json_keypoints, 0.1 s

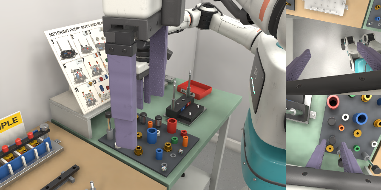R 475 -138 102, -1 1 -100, 24 97 0, 40. L 330 320 366, 0 0 -100, 0 -100 0, 128. Base. Camera 240 609 549, 27 -84 -47, -95 -31 0
{"right": {"points": [475.4, -138.8, 222.3, 467.5, -167.0, 102.2, 481.9, -109.2, 102.4]}, "left": {"points": [329.9, 319.8, 485.8, 329.9, 245.6, 366.0, 330.0, 393.6, 365.6]}, "base": [0.0, 0.0, 0.000]}

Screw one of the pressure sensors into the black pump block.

{"right": {"points": [478.0, -141.5, 203.3, 470.8, -169.7, 83.1, 485.1, -111.8, 83.4]}, "left": {"points": [329.9, 319.8, 485.8, 329.8, 245.6, 365.9, 329.9, 393.6, 365.6]}, "base": [0.0, 0.1, 0.000]}
